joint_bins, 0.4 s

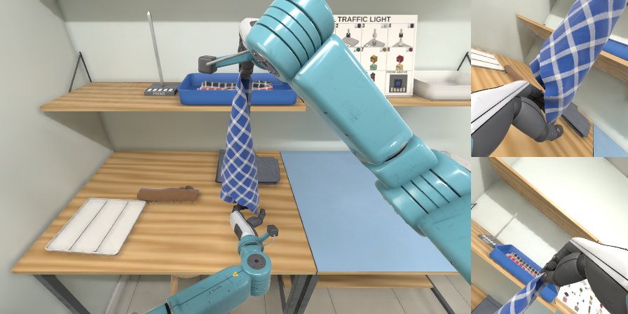R joints 86 8 -48 100 10 -92 52, 597 -19 1337, 66 10 -75, 75 0 66, 0, tips 13 41 125, 20 49 125, 4 48 125. L joints 39 -6 -66 61 -52 -63 172, 599 -60 923, 81 -52 -27, -54 -84 -1, 34, tips 15 -22 124, 21 -70 126, 4 -72 125. Torso joints 359. Base. Head 0 34. Camera 139 0 1433, 83 0 -56, 0 -100 0

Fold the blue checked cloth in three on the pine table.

128 128 128 128 128 128 128 0 128 128 128 128 128 128 128 128 128 128 126 128 127 128 128 127 58 128 125 128 128 131 128 128 133 128 128 128 128 128 128 128
